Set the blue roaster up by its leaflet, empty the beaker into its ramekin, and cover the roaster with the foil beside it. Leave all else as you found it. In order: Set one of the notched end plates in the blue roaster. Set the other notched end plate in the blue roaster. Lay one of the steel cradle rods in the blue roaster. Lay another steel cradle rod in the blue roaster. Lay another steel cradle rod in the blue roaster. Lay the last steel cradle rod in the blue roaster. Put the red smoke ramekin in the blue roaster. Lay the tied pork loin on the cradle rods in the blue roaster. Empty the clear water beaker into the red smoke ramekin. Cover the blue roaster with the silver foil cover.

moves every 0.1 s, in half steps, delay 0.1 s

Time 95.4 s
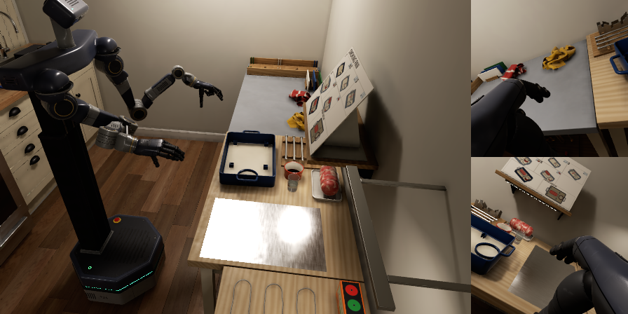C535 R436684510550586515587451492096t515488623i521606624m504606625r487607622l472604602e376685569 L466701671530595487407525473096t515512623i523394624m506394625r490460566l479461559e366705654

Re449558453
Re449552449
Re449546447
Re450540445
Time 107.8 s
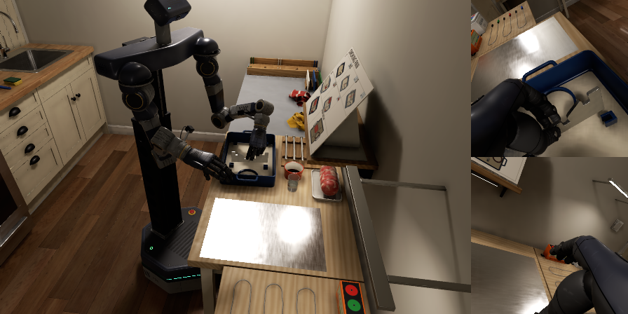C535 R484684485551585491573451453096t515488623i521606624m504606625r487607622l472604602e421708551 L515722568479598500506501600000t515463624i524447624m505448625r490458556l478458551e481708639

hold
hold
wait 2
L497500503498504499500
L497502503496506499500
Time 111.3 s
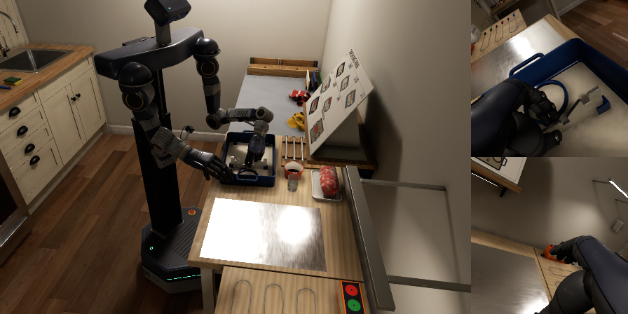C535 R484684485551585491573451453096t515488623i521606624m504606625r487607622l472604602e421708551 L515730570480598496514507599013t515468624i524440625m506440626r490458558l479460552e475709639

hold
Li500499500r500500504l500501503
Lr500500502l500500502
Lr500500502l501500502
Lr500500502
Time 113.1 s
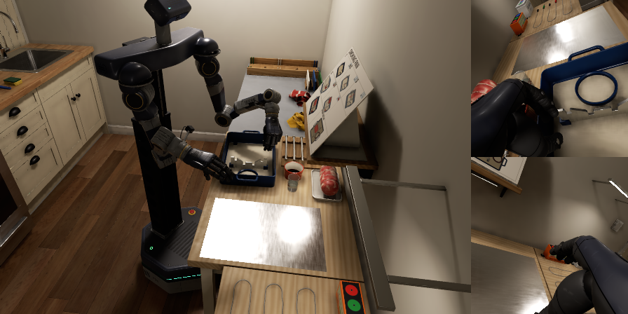C535 R484684485551585491573451453096t515488623i521606624m504606625r487607622l472604602e421708551 L537714580482598488475507596022t515471624i524435625m506435625r490460566l478461559e485706642

L570502537501462498500
L570502537501462498500
L570502537500462500500
L570502535500462500500
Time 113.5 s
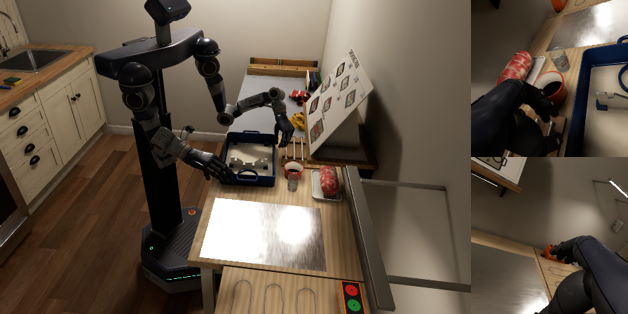C535 R484684485551585491573451453096t515488623i521606624m504606625r487607622l472604602e421708551 L554714588486598484448507585022t515471624i524435625m506435625r490460566l478461559e488706643

L568502534501462498500e517492511
L568502534501464498500
L570502537498464499500
L570502535498462499500
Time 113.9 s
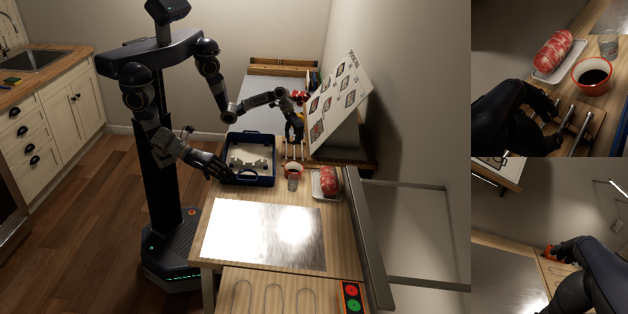C535 R484684485551585491573451453096t515488623i521606624m504606625r487607622l472604602e421708551 L570715596491598480426507567022t515471624i524435625m506435625r490460566l478461559e492704645

L568502534501462498500
L568502534501462498500
L568502534500462500500
L568502534500462500500
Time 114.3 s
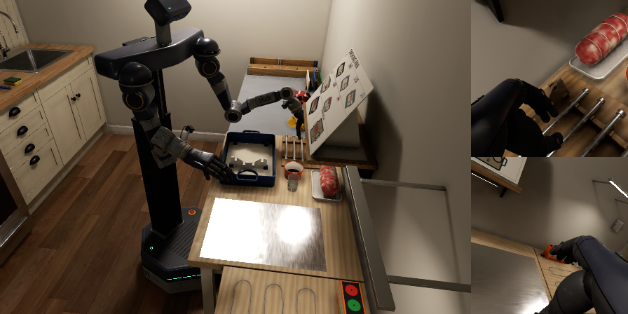C535 R484684485551585491573451453096t515488623i521606624m504606625r487607622l472604602e421708551 L586716604497598478410507542022t515471624i524435625m506435625r490460566l478461559e497701645

L565502533501464498500
L552500526501470498500
L537500520501478498500
L519498511501488498500
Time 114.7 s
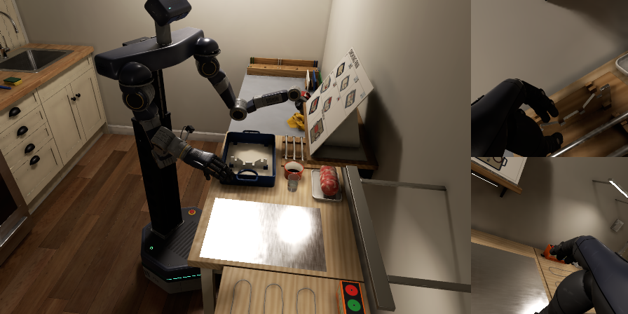C535 R485684485551585491573451453096t515488623i521606624m504606625r487607622l472604602e421708551 L601717611503597478402507517022t515471624i524435625m506435625r490460566l478461559e504698644

hold
hold
hold
hold
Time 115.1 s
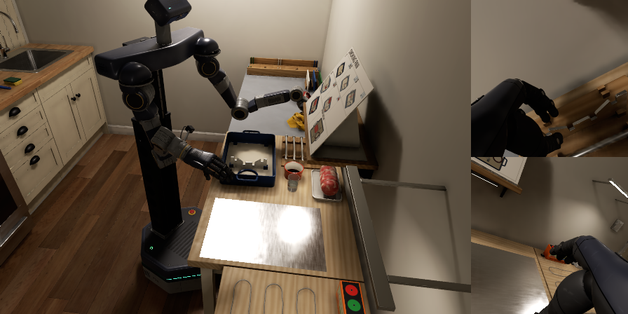C535 R484684485551585491573451453096t515488623i521606624m504606625r487607622l472604602e421708551 L604717613504598478401507512022t515471624i524435625m506435625r490460566l478461559e505697644

hold
L503514482
L504530465
L505538459
L503538463
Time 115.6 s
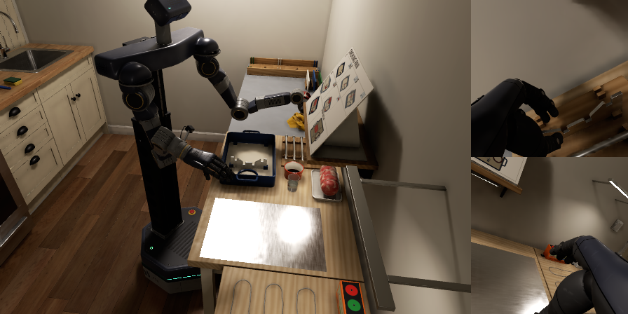C535 R484684485551585491573451453096t515488623i521606624m504606625r487607622l472604602e421708551 L605720609504598478401507512022t515471624i524435625m506435625r490460566l478461559e505697643

L500536470
L496530482
L495516490
hold
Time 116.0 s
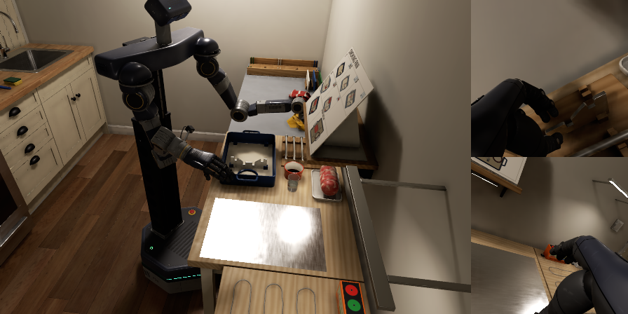C535 R485684485551585491573451453096t515488623i521606624m504606625r487607622l472604602e421708551 L605729602504598479401507512022t515471624i524435625m506435625r490460566l478461559e504698640

L497498501
Lt500496500i500504500m500504500
Lt500495500m500505500
Lt500495500i500505500m500505500
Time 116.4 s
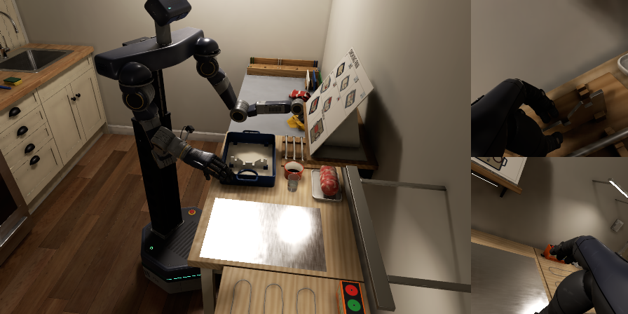C535 R484684485551585491573451453096t515488623i521606624m504606625r487607622l472604602e421708551 L605729602504598478401507512018t515470624i524437625m506437625r490460566l478461559e504698640

Lt500496500i500505500m500505500
Lt500496500i500505500m500505500
Lt500496500i500505500m500505500
Lt500496500i500505500m500505500
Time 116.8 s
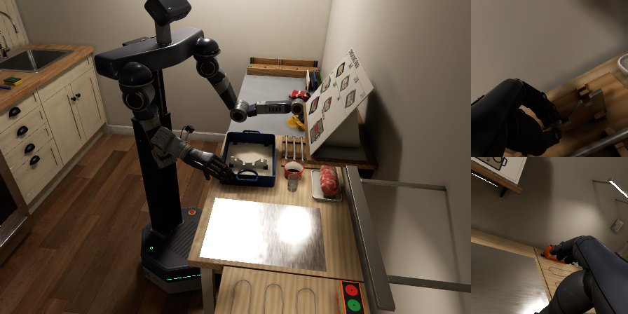C535 R484684485551585491573451453096t515488623i521606624m504606625r487607622l472604602e421708551 L605729602504598478401507512006t515464624i524443625m506443625r490460566l478461559e504698640

Lt500501500i500505500m500505500
Lt500497499i499501499m500501499
Lt501491497i499502499m500503498r500500498l501499499
Lt501484495i498504498m499504497r500500497l501499497
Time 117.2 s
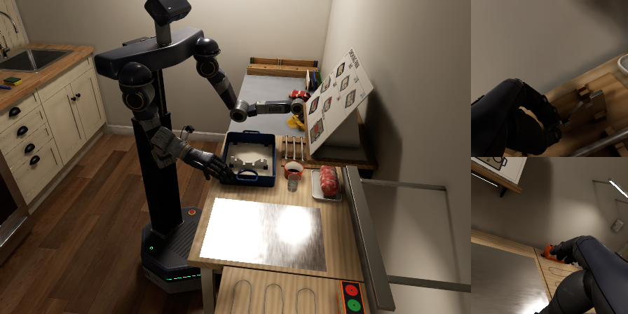C535 R484684485551585491573451453096t515488623i521606624m504606625r487607622l472604602e421708551 L605729602504598478401507512003t515464625i524447625m506447625r490460566l478461559e504698640

Lt501485495m499506497
Li499507497r500500497l501500498
L500494500m500507496r500500497l500500498
L499478504l500500498
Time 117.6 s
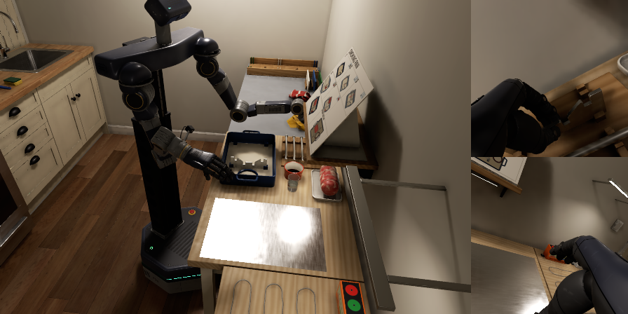C535 R484684485551585491573451453096t515488623i521606624m504606625r487607622l472604602e421708551 L605729602504598478401507512000t515462624i524446625m506446625r491460562l479460556e504698640

L498458510i498506498m500507497r500500497l500500498e513492511
L497450537
L491448563r499499497l500499498
L474438559500502500500
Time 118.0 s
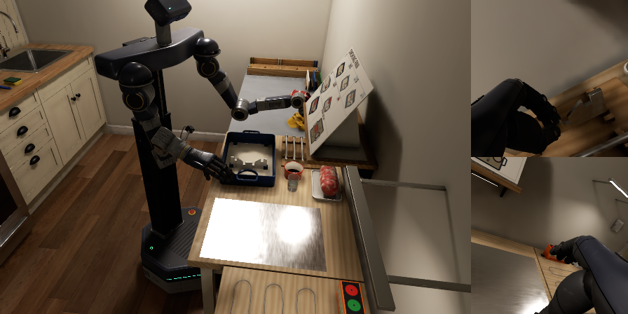C535 R485684485551585491573451453096t515488623i521606624m504606625r487607622l472604602e421708551 L605721608505598478401507512000t515462624i523446625m507447625r491460559l479460554e505697642

L453432534500508500500
L444452501501520503500r500499498l500499499
L443478475501530503500
L446492463502536501500
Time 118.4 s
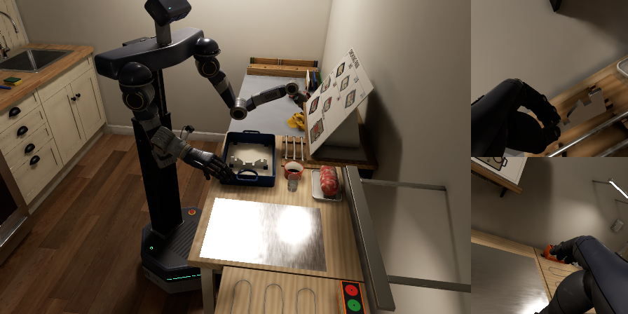C535 R484684485551585491573451453096t515488623i521606624m504606625r487607622l472604602e421708551 L595710612502598478403507522000t515462624i523446625m507447625r490458557l478459552e503698646

L448496461502538501500r500498499
L447498463499536502500
L447498463499536502500
L447496463502536501500
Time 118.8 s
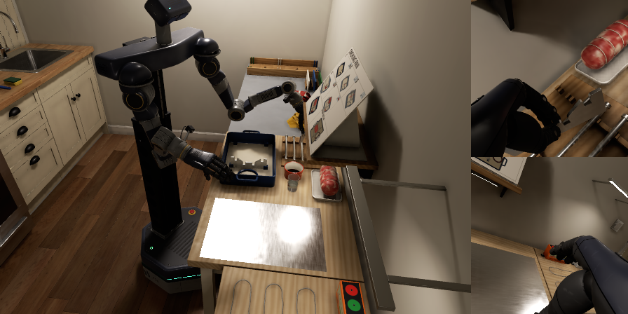C535 R485684485551585491573451453096t515488623i521606624m504606625r487607622l472604602e421708551 L584709604496598479412506548000t515462624i523446625m507447625r490457556l478458551e500700646

L448496461502536501500
L448496461500536500500
L448496461499536502500
L448496461501536503500e503496503
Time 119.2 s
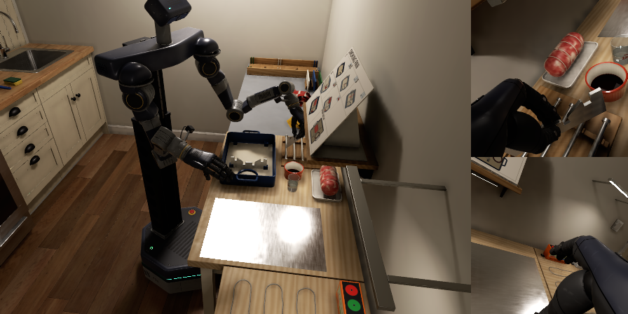C535 R484684485551585491573451453096t515488623i521606624m504606625r487607622l472604602e421708551 L573709596490598482429506570000t515462624i523446625m507447625r490457556l478458551e499701645

L449496464502536501500e506496502
L449496464500536500500e505498498
L448496461500536500500
L448496461500536500500
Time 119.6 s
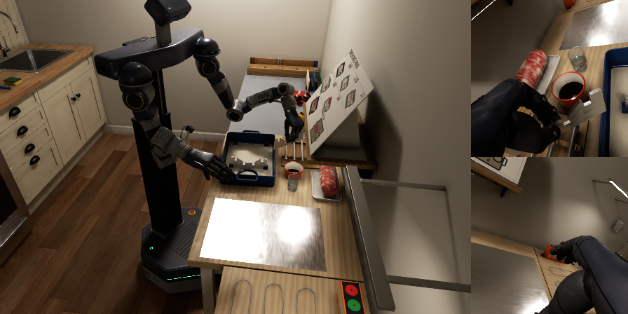C535 R484684485551585491573451453096t515488623i521606624m504606625r487607622l472604602e421708551 L561708587485598487452505587000t515462624i523446625m507447625r490457556l478458551e499700645

L447498463501536503500
L447498463501536503500
L450496462500536500500
L448496461500536500500
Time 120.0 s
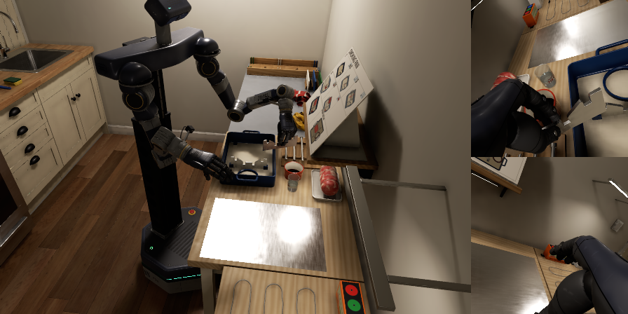C535 R484684485551585491573451453096t515488623i521606624m504606625r487607622l472604602e421708551 L550708579482598492478504597000t515462624i523446625m507447625r490457556l478458551e501700643

L447496463502534501500
L449496464502534501500
L448496461499536502500
L448498461499536502500
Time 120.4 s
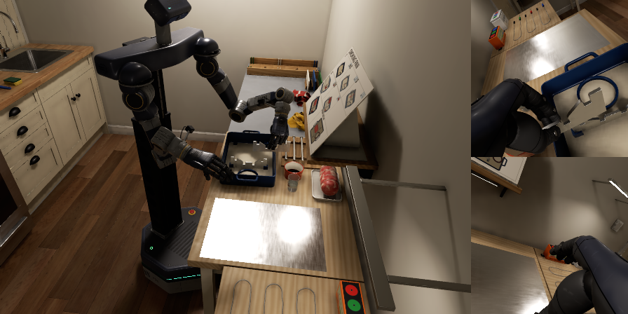C535 R484684485551585491573451453096t515488623i521606624m504606625r487607622l472604602e421708551 L539708570480598498505503600000t515462624i523446625m507447625r490457556l478458551e504699640

L447498463500536500500
L447496463500536500500
L447496463502536501500
L447496463502536501500e524484475
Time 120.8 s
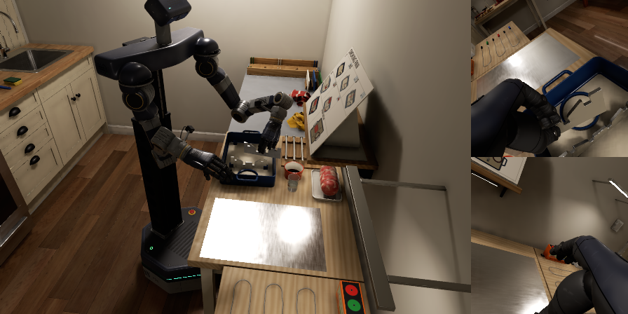C535 R484684485551585491573451453096t515488623i521606624m504606625r487607622l472604602e421708551 L528707562480598504533502595000t515462624i523446625m507447625r490457556l478458551e507697635

L449496464500534500500e522484474
L458496469500526500500
L469498480500520500500
L482498491
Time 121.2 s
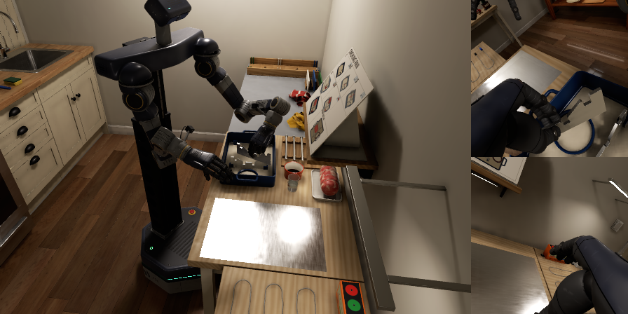C535 R484684485551585491573451453096t515488623i521606624m504606625r487607622l472604602e421708551 L518707555482598510554501584000t515462624i523446625m507447625r490457556l478458551e512693629

hold
L499498502499500502500
hold
hold
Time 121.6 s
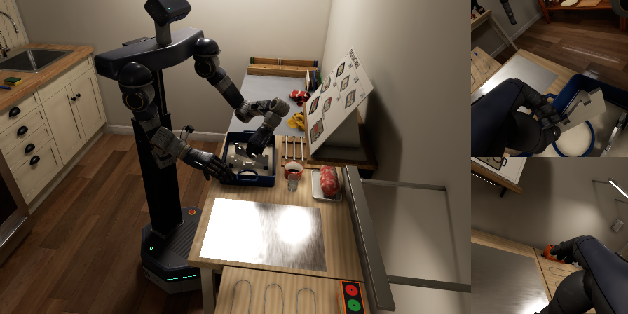C535 R484684485551585491573451453096t515488623i521606624m504606625r487607622l472604602e421708551 L517707554481598510556502583000t515462624i523446625m507447625r490457556l478458551e512693628

B500500501
B500500508
B499500520
Li499505498m499508496l500500499 B498501535
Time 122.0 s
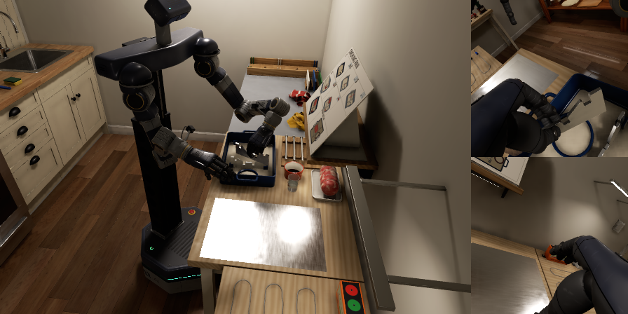C535 R486684486551585492574451454096t515488623i521606624m504606625r487607622l472604602e422708551 L518707556481598510555502584000t515462624i523446625m507447625r490457556l478458551e512693629

B498501548
B497501558
B497501565
B496501569
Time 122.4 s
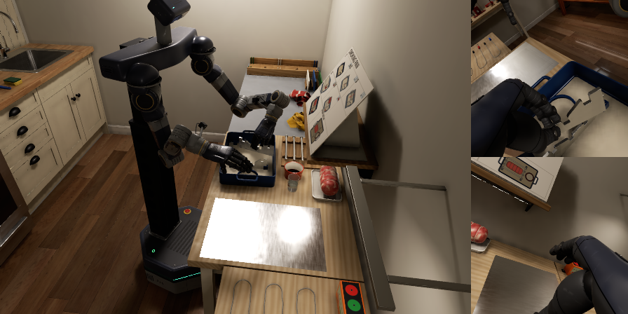C535 R503684499552585500580451467096t515488623i521606624m504606625r487607622l472604602e428708553 L523707573480598507541502591000t515462624i523446625m507447625r490456555l478458551e507693642

B496501571
B497501568
B497500563
B497500554
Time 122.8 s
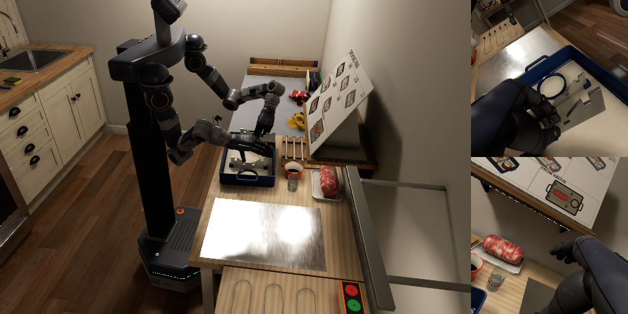C535 R522684521551585511586451485096t515488623i521606624m504606625r487607622l472604602e437708557 L526707597479598502520502598000t515462624i523446625m507447625r490456555l478458550e495693662

B498501544
B499501531
B499500516
hold
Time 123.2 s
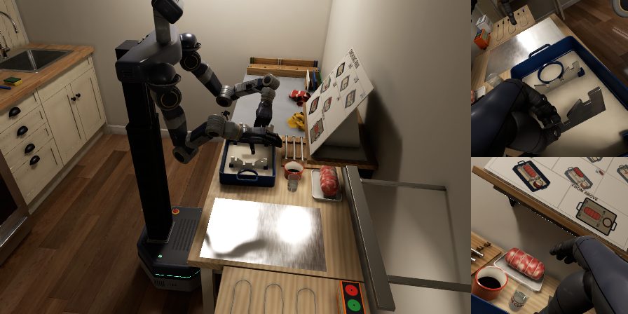C535 R530684535549585517587451495096t515488623i521606624m504606625r487607622l472604602e443708561 L525707611478598500508502600000t515462624i523446625m507447625r490456555l478459550e485693672

hold
L489512519 B500500500
L478530541
L476546540
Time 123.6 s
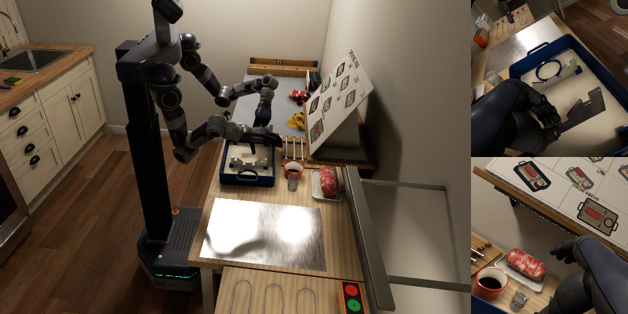C535 R530684534549585517587451495096t515488623i521606624m504606625r487607622l472604602e443708561 L524709614478598500508502600000t515462624i523446625m507447625r490456555l478458550e483694674

L479554526501498498500
L482554513
L484548503
L490528498
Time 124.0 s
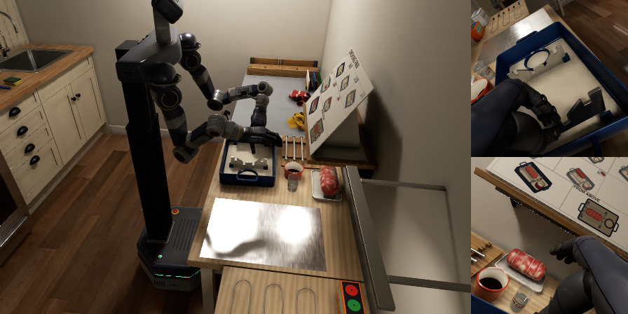C535 R530684535549585517587451495096t515488623i521606624m504606625r487607622l472604602e443708561 L520721619479598500507502600000t515462624i523446625m507447625r490456555l478458550e473700674

hold
hold
hold
hold
L500500500503504499500
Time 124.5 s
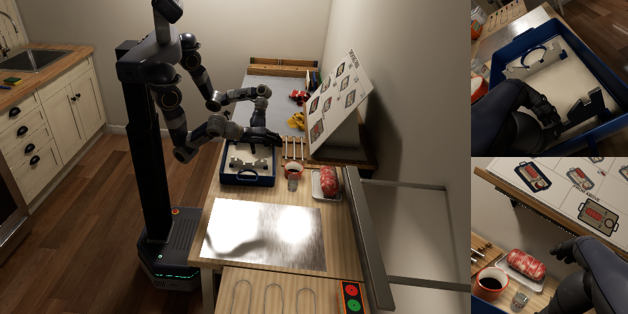C535 R530684535549585517587451495096t515488623i521606624m504606625r487607622l472604602e443708561 L519723619479598500507502600000t515462624i523446625m507447625r490456555l478458550e470701674

L501502498506506500500
L499504497506506500500
L499504497506504500500
L500500500504502500500
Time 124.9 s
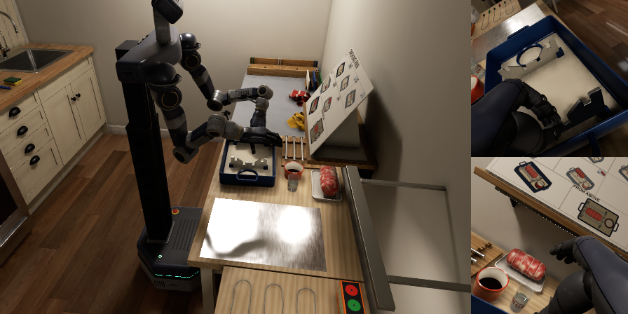C535 R530684535549585517587451495096t515488623i521606624m504606625r487607622l472604602e443708561 L519724618479598505511498599000t515462624i523446625m507447625r490456555l478458550e472700674

hold
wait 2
L498500499
hold
L496500499
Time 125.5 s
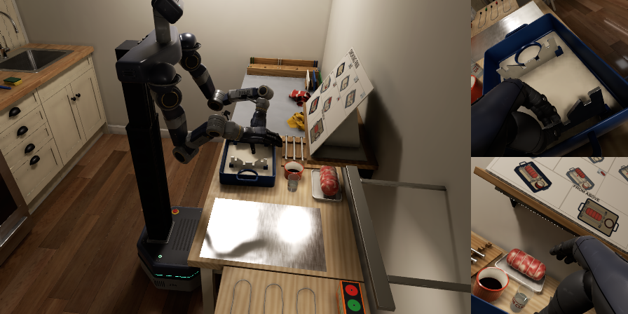C535 R530684535549585517587451495096t515488623i521606624m504606625r487607622l472604602e443708561 L519724619479598506512496599000t515462624i523446625m507447625r490456555l478458550e473700674

L494502498
L496504499
L498506499
L498508499
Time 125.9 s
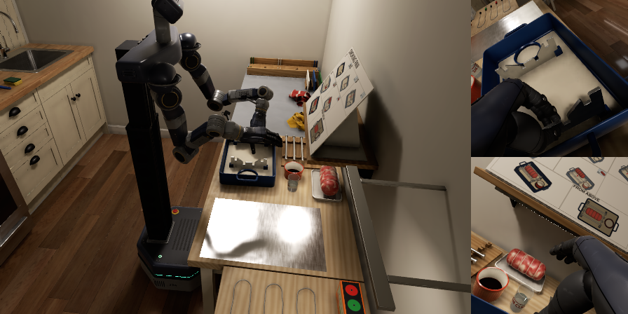C535 R530684535549585517587451495096t515488623i521606624m504606625r487607622l472604602e443708561 L519725618479598506512496599000t515462624i523446625m507447625r490456555l478458550e473700674

L497508501
hold
hold
L496496499
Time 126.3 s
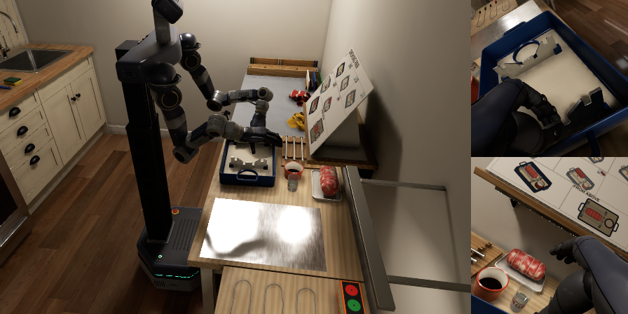C535 R530684535549585517587451495096t515488623i521606624m504606625r487607622l472604602e443708561 L519727618479598506512496599000t515462624i523446625m507447625r490456555l478458550e472700673

L494494498
L496498499
L496504499
L496508499
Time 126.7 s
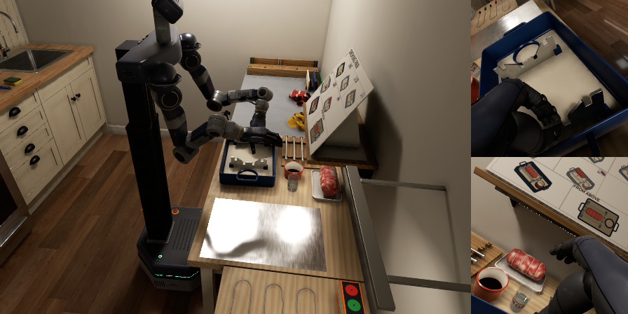C535 R530684535549585517587451495096t515488623i521606624m504606625r487607622l472604602e443708561 L519726618479598506512496599000t515462624i523446625m507447625r490456555l478458550e472700673

L498510499
L498510499500500500500
hold
hold
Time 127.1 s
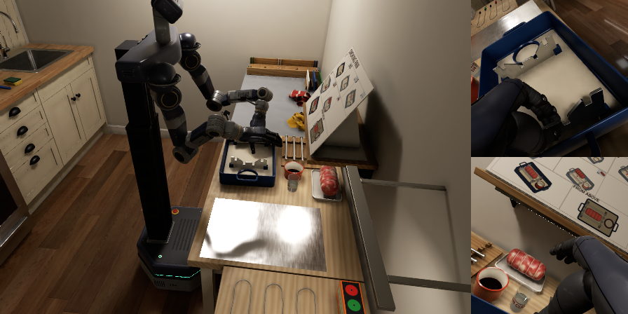C535 R530684535549585517587451495096t515488623i521606624m504606625r487607622l472604602e443708561 L519727618480598506512497599000t516462624i523446625m507448625r490456555l478458550e472700673

hold
L496508500500498500500
L494508500500496500500
L494512500
L496514500
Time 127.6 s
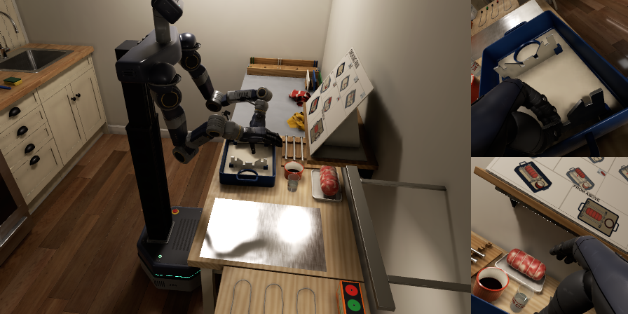C535 R530684535549585517587451495096t515488623i521606624m504606625r487607622l472604602e443708561 L519727618480598505510497599000t515462624i523447625m507448625r490456555l478458550e471701673

L496518499
L496520499m499506497
hold
hold
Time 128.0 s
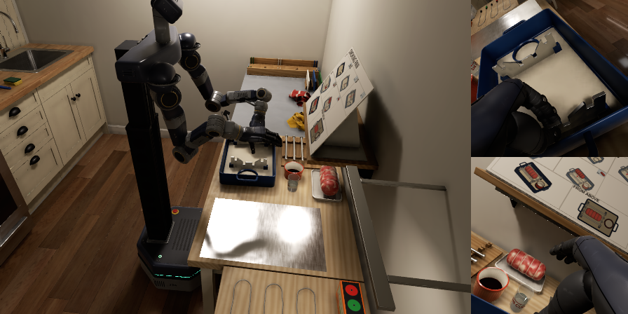C535 R530684535549585517587451495096t515488623i521606624m504606625r487607622l472604602e443708561 L518728618481598505510496599000t515464625i523448625m507449624r490456555l478458550e470701673

Li500502499m499504498
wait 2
L496512499499498502500
L496510500499496502500
L496508500499494504500
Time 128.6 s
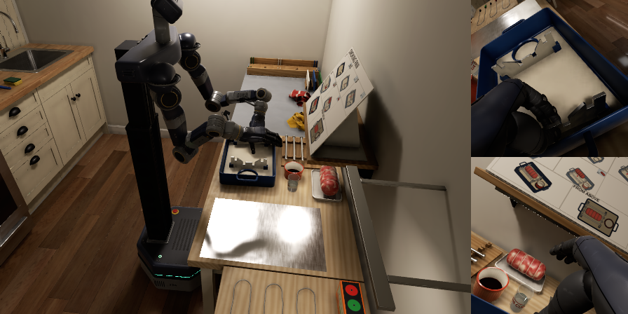C535 R530684535549585517587451495096t515488623i521606624m504606625r487607622l472604602e443708561 L518728618481598506510496599000t515463624i524448624m506448624r490456555l478458550e470701673

L496508500499494504500
L496510500
L496514500
L496518500
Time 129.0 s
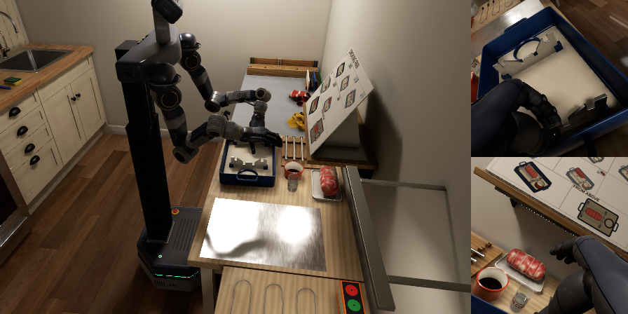C535 R530684535549585517587451495096t515488623i521606624m504606625r487607622l472604602e443708561 L518728618481598506508496600000t514464625i524448624m506448624r490456555l478458550e469702673

L497520501m500503499
L497522501i499504499m500504498
hold
hold
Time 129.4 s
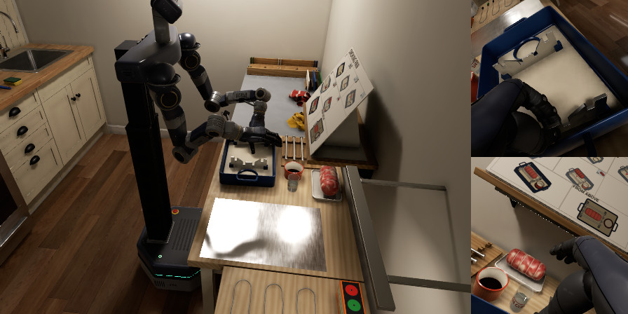C535 R530684535549585517587451495096t515488623i521606624m504606625r487607622l472604602e443708561 L518728618482598506508495600000t515464625i523449624m506448624r490456555l478458550e469702673

hold
L497508501499498502500
L498500499
L498496499
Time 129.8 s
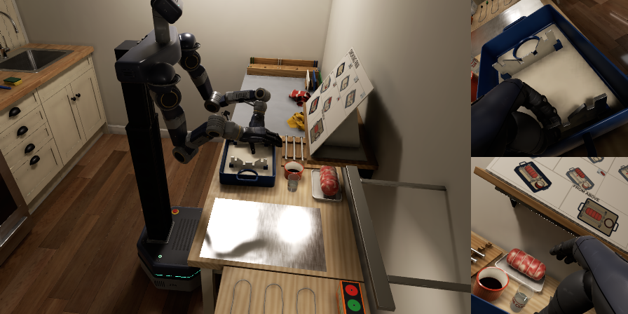C535 R530684535549585517587451495096t515488623i521606624m504606625r487607622l472604602e443708561 L518728618482598507508494600000t515464625i523449625m507448624r490456555l478458550e469702673

L500494500499498504500
L499492502500498506500
L499492502500496506500
L499494502500496506500i499505498m499506497
